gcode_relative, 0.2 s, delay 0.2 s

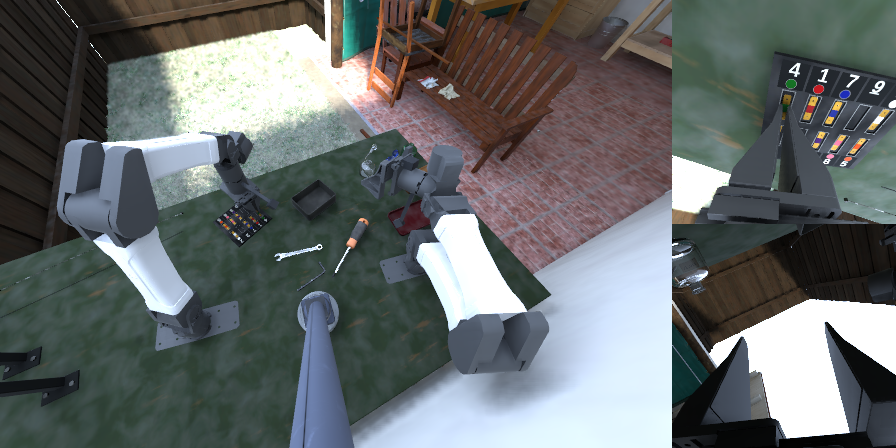R 288 -235 986, 84 50 -22, -47 86 20, 75. L 352 119 869, 7 5 -100, -56 83 0, 5. Camera -96 -18 1478, 48 -13 -87, -27 -96 0

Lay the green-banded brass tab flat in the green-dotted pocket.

T2 G91 G1 X-0.7 Y-0.4 Z-0.2 A-0.1 B-0.2 C-0.1 S20.2
